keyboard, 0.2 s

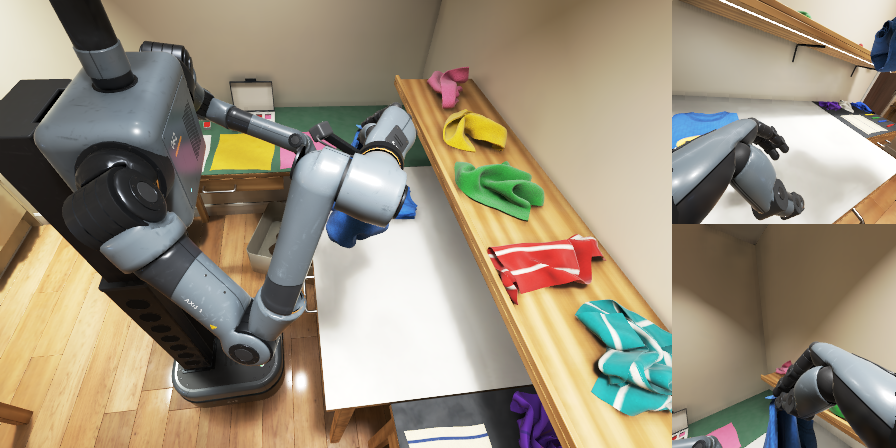R 73 328 489, -25 58 77, 72 -42 55, 0, tips 14 39 124, 24 50 125, 6 53 125, -13 48 121. L 17 790 740, -4 64 -77, -100 -1 4, 59, tips 16 -9 123, 27 -85 124, 6 -85 125, -16 -85 121. Base. Camera 1721, 4 77 64, 100 -5 0

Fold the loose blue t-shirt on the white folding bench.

R> d1 f103
